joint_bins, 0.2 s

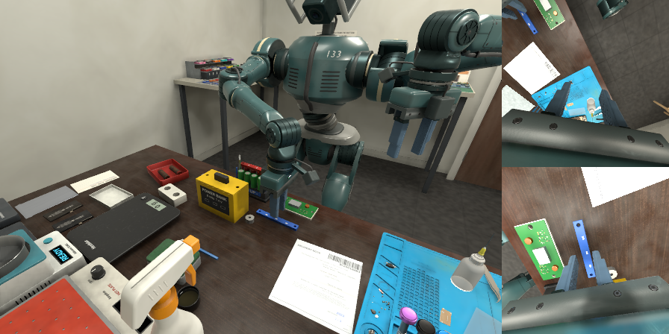R joints 84 -9 -99 54 -90 80 -27, 501 95 40, 0 0 -100, 100 0 0, 26. L joints 133 65 -122 110 -71 91 -91, 403 324 232, 0 0 -100, -76 65 0, 50. Torso joints 309. Base. Camera 950 316 436, -72 -49 -48, -57 82 0

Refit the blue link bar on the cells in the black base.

123 126 125 124 126 124 126 60 128 128 128 128 128 128 128 117 128 128 128 128
